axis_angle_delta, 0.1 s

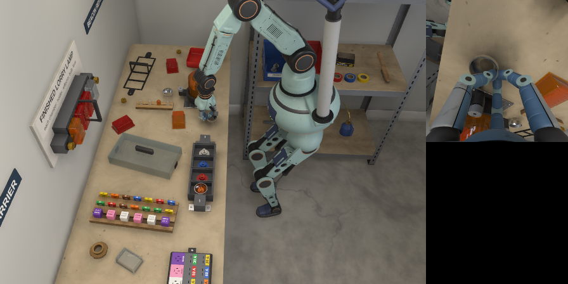R 378 31 27, -1 -10 -99, 99 -12 0, 0, tips 0 -8 146, 6 4 146, -6 4 146. Base. Camera 506 1306 1323, -8 -65 -76, -99 12 0

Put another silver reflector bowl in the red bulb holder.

position: 0.4 1.5 2.5; rotation: -0.61 -0.55 -0.57 0.5; thumb: 0.0 1.0 -0.6; index: -1.2 -0.9 -0.8; middle: 1.1 -0.7 -0.8
base: 0.0 0.0 0.0
